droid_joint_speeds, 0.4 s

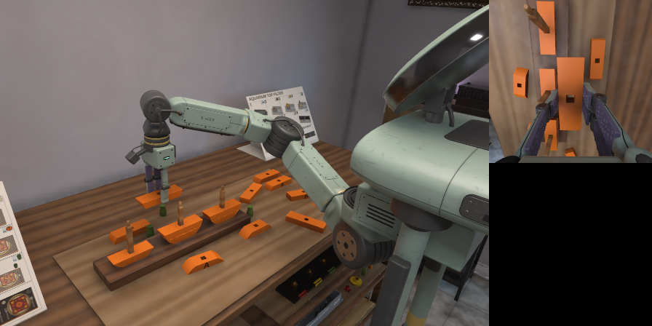R joints 20 110 -78 82 -71 104 -23, 723 220 162, 0 0 -100, 100 -1 0, 37. Torso joints 589. Base. Camera -35 686 654, 63 -66 -41, -71 -71 6

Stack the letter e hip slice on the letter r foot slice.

[-0.54, 0.13, -0.06, -0.24, 0.08, 0.04, 0.34, 0.76, 0.000, 0.000, 0.000, 0.000]
